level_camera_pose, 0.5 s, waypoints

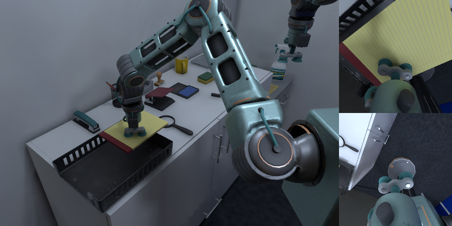R 386 329 791, 0 100 0, 100 0 10, 40. L -120 580 727, 1 100 1, 100 -1 10, 0. Camera 695, 0 56 83, 100 0 0
R597582448500600500600500510040 L470645432501600501600499510000

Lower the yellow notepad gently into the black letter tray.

L455659415500600500600500510000
